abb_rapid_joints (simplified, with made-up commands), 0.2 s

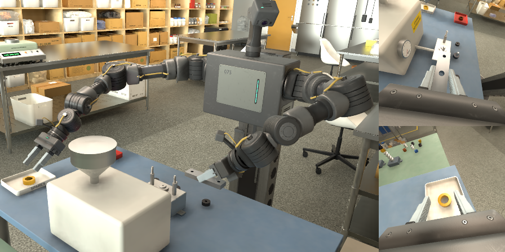R joints 84 42 -105 59 -24 -13 -71, 808 -454 910, 78 -5 -63, -6 -100 0, 58. L joints 107 37 -125 83 -17 44 -108, 620 163 1010, 0 -77 -64, -100 0 0, 32. Torso joints 716. Base. Camera 1436 659 1516, -77 -53 -34, -58 81 5
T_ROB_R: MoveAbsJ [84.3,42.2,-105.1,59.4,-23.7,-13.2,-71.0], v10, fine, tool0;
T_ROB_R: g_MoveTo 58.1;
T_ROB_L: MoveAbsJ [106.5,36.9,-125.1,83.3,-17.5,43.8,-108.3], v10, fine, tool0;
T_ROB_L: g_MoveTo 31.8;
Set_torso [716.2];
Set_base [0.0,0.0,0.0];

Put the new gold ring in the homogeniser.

T_ROB_R: MoveAbsJ [84.2,41.3,-105.0,57.9,-24.1,-13.0,-70.7], v30, fine, tool0;
T_ROB_L: MoveAbsJ [106.6,37.0,-125.1,83.3,-17.4,43.9,-108.2], v20, fine, tool0;
T_ROB_L: g_MoveTo 0.0;
